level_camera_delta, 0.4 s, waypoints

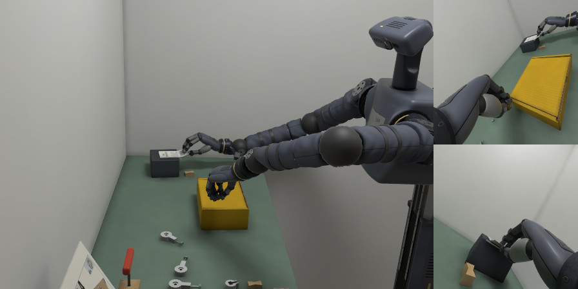R -90 742 1884, -85 50 -15, -49 -86 -9, 0, tips 15 42 124, 21 54 125, 4 53 125, -13 52 122, -28 51 109. L 43 690 1405, -9 97 23, 81 20 -55, 0, tips 15 -42 124, 21 -51 126, 4 -50 125, -12 -51 122, -27 -53 109. Base. Camera 1678, 1 35 94, 100 -4 0

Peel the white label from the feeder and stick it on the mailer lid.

R560460510499500499501t501509497i499495498m501496498r501498499l500501500 L502498500500500500500t500498499i499502499m500501500r500499500l500499500 B500500500
